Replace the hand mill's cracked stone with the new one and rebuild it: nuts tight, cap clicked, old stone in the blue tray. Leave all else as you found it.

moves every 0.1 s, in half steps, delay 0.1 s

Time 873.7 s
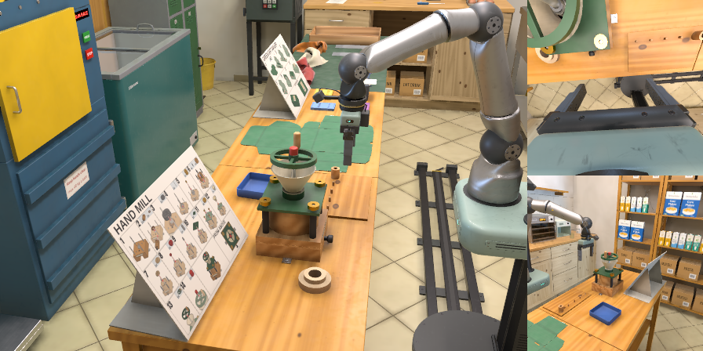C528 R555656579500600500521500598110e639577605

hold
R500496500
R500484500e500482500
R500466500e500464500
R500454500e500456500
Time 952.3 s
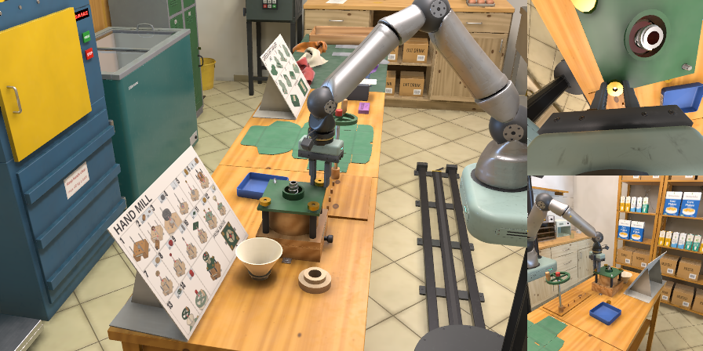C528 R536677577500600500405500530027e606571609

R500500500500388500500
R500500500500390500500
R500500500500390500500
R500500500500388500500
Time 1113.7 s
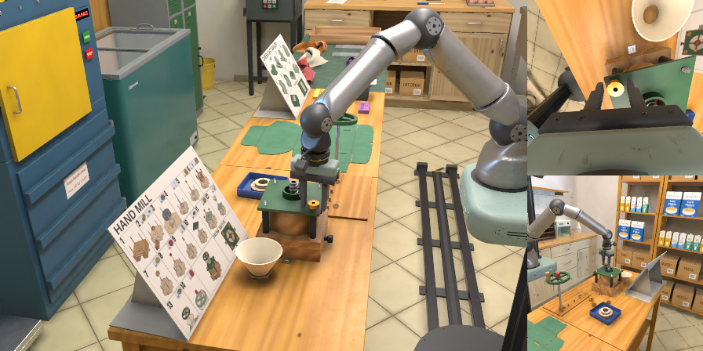C528 R529677546499600500403499526042e597577590

R500500500500388500500
R500500498500408500500
R500500500500434500460
R500500500500464500460
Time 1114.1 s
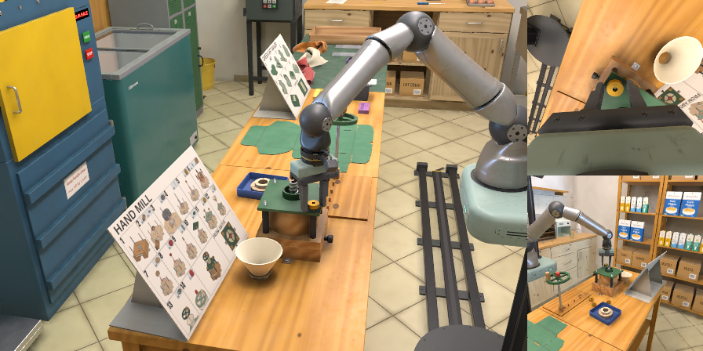C528 R529677546499600499412499452042e594580597

R498500500500490500460
R500500500
R500500500500508500500
R500500500500548500500
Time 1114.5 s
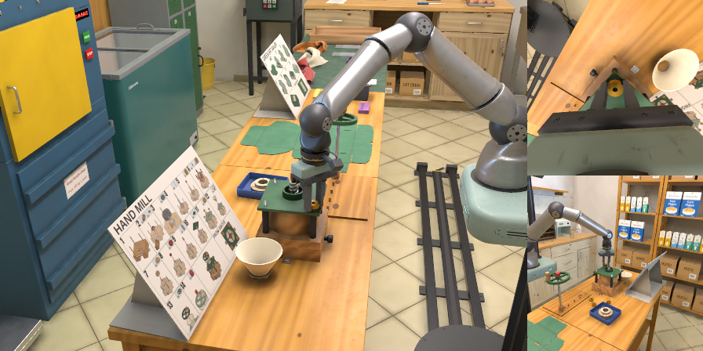C528 R529677546500600499417499444027e594581598

R500500500500590500500
R500500500500608500500
R500500500500612500500e511486473
R500500500500612500500
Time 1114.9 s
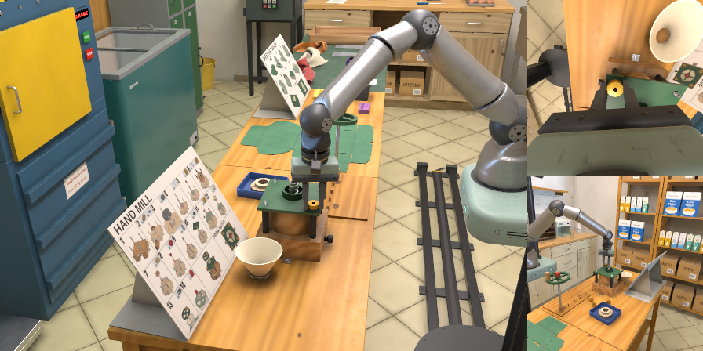C528 R529677546499600500400499508027e596578593

R500500500500610500500
R500500500500612500500
R500500500500612500500
R500500500500612500500
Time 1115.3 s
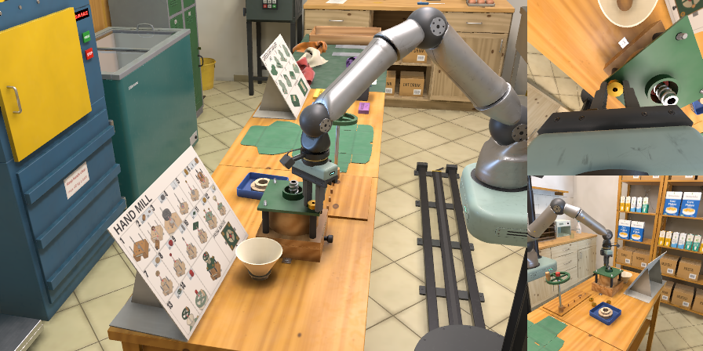C528 R529677546499600500441499580027e599576587

R500500500498612500500
R500500500498610500500
R502500500498612500500
R502500500498612500500
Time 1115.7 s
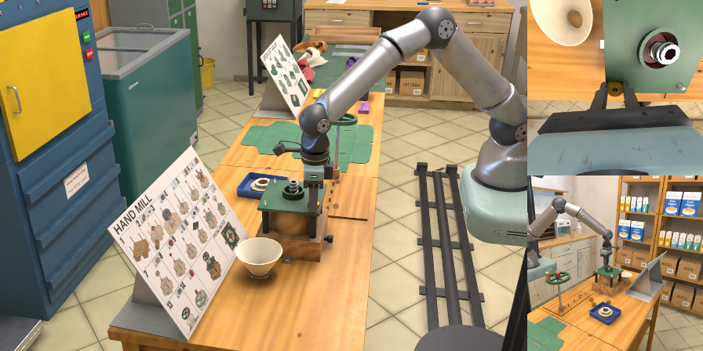C528 R529677546500600500522500598027e601574579

R500500500500610500500
R500500500500612500500
R500500500498612500500
R500500500500612500500
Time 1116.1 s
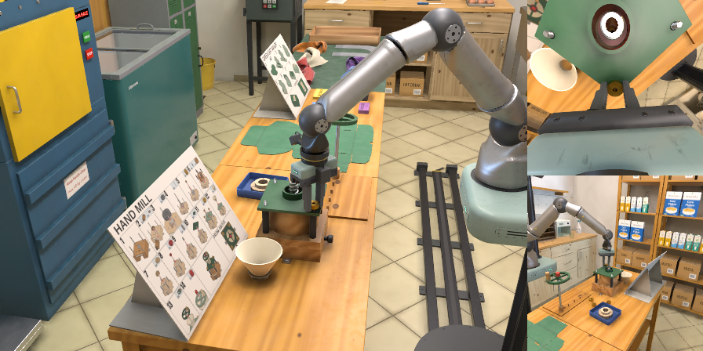C528 R529677546500600500588500547027e603574573

R500500500500612500500
R500500500500612500500e509500477
R500500500500610500500
R500500500500610500500
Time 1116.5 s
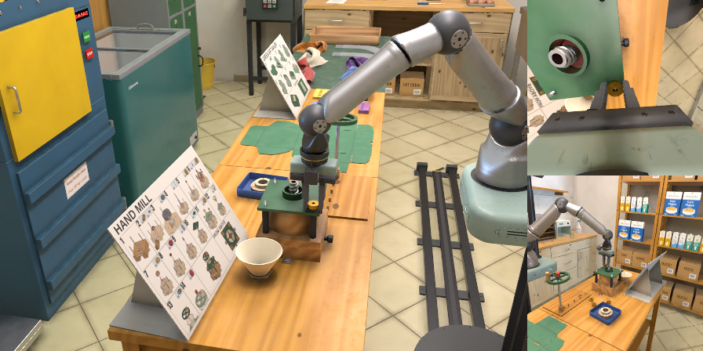C528 R529677546500600500593500464027e606574566

R500500500500604500500
R500500500500564500500
R500500500500522500500
hold
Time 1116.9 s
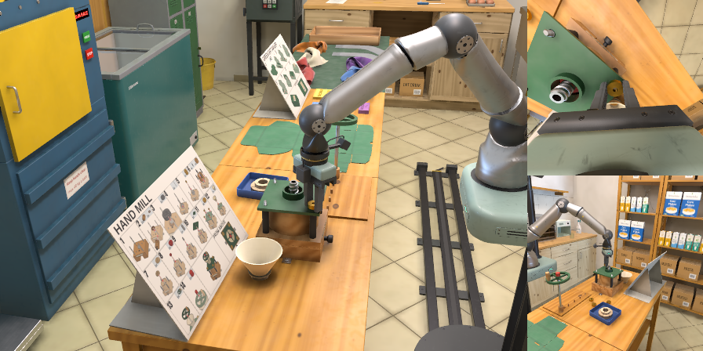C528 R529677546500600500557500418027e607575561

hold
R500500500500500500515
hold
hold
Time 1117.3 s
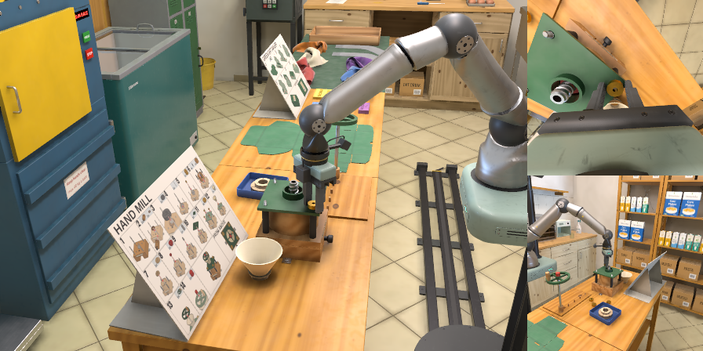C528 R529677546500600500556500417042e607575561

hold
R500500500500492500500
R500500500500450500500
R500500500500406500500
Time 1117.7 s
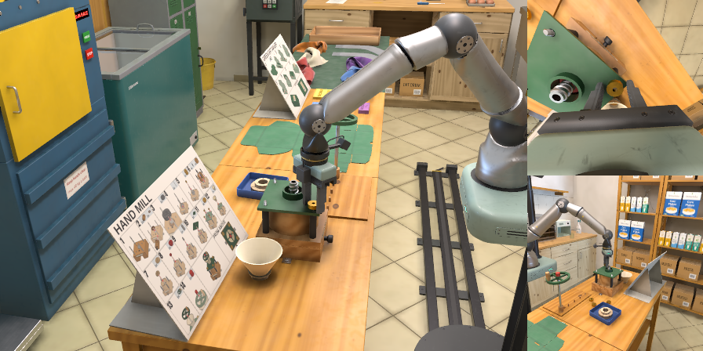C528 R530677546500600500562500422042e607575561

R500500500500386500500
R500500500500382500500
R500500500500382500500
R500500500500382500500
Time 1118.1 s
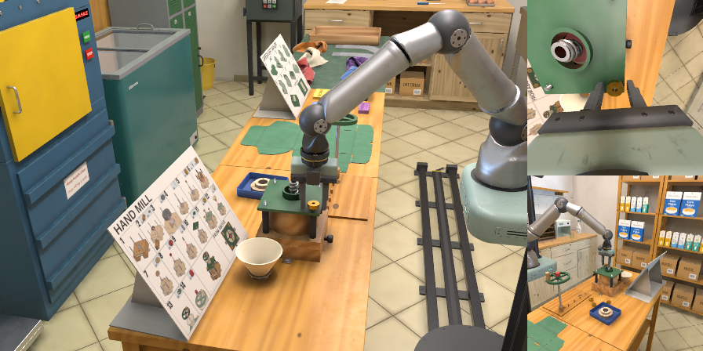C528 R530677546500600500600500497042e605574567

R500500500500384500500
R500500500500384500500
R500500500500384500500
R500500500500384500500
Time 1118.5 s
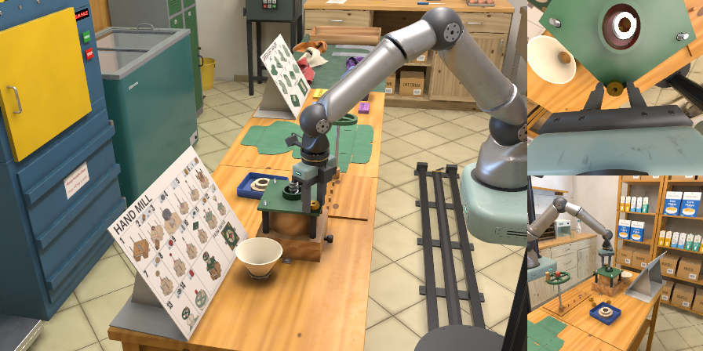C528 R529677546500600500565500576042e603574574

R500500500500382500500
R500500500500382500500e486508539
R500500500500384500500
R500500500500384500500
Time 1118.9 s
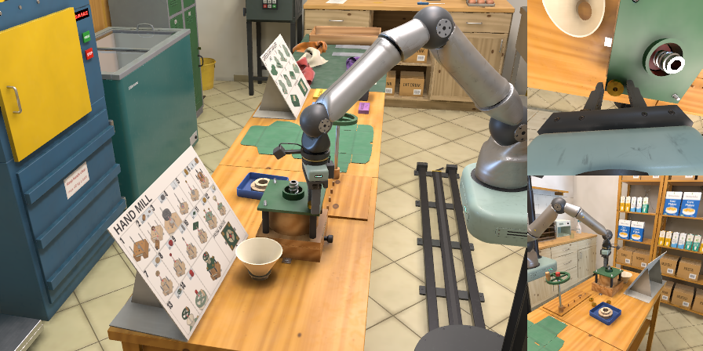C528 R529677546499600500481500598042e601574581

R500500500502384500500
R500502500502384500500
R500500500500382500500
R500500500500382500500
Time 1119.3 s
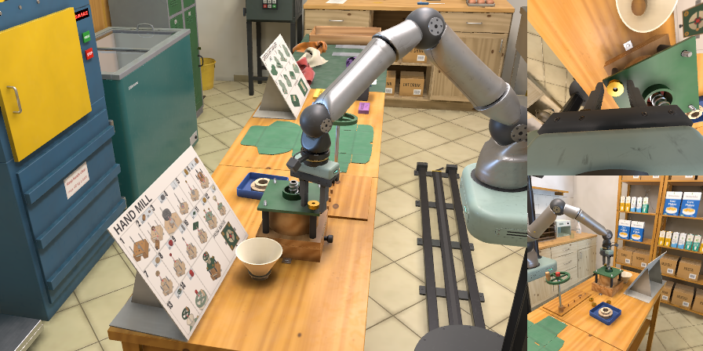C528 R529677546499600500412499547042e598576588

R500500500500384500500
R500500500500388500500
R500502502500408500500
R500500500500434500460
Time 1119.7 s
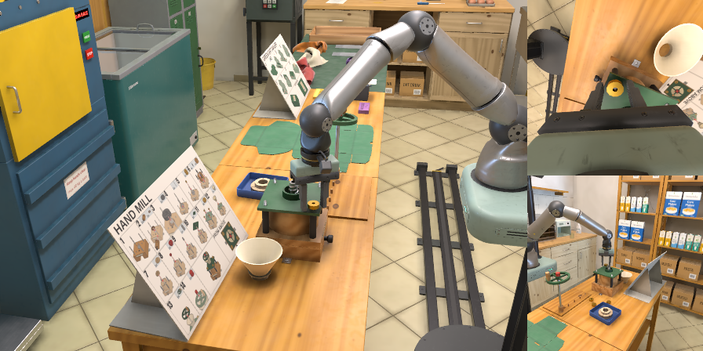C528 R529677546499600499407499463042e595579596

R500500498500466500460
R500500500500490500460
hold
R500500500500508500500
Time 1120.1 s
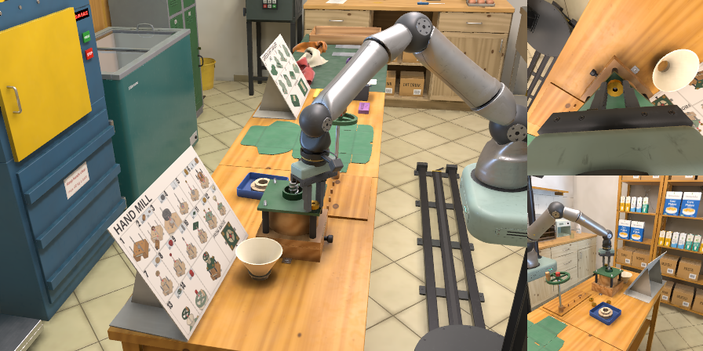C528 R529677546500600499418500443027e594581598

R500500500500548500500
R500500500500590500500e508488479
R500500500500608500500
R500500500500612500500
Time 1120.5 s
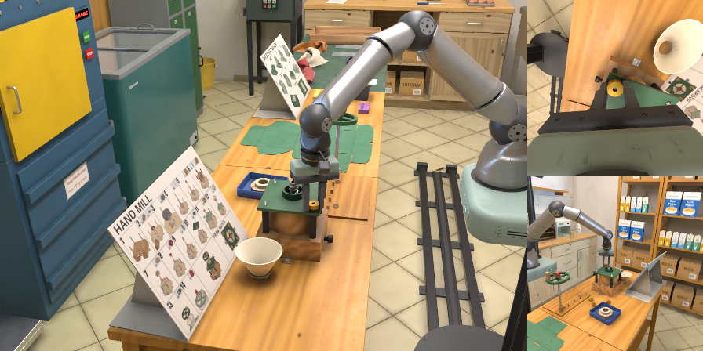C528 R529677546500600500401500486027e595579596

R500500500500612500500
R500500500500612500500
R500500500500612500500
R500500500500612500500
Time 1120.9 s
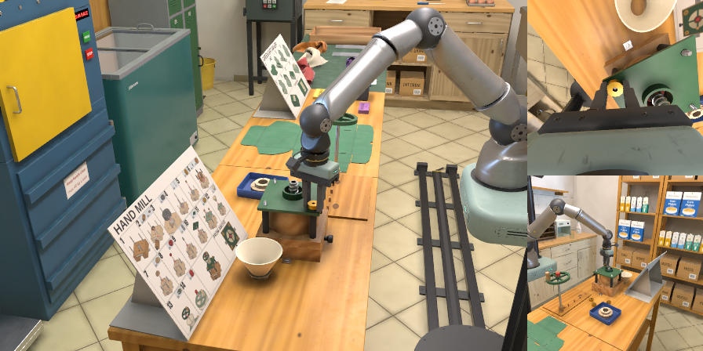C528 R529677546499600500425500566027e598576588

R500500500500612500500
R500500500500612500500
R500500500500612500500
R500500500498610500500
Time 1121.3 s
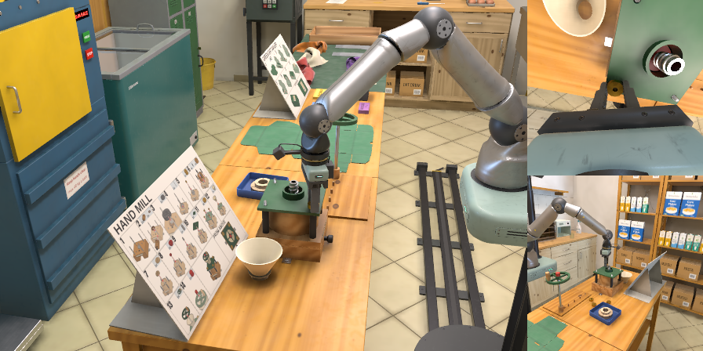C528 R529677546500600500501500600027e601575581

R500500500498610500500
R500500500500612500500
R500500500500612500500e509498477
R500500500498612500500
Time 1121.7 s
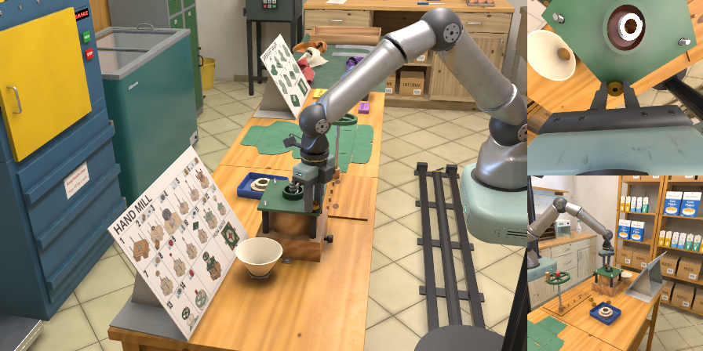C528 R529677546500600500576500565027e603574574

R500500500498612500500
R500500500500612500500
R500500500500612500500
R500500500500610500500
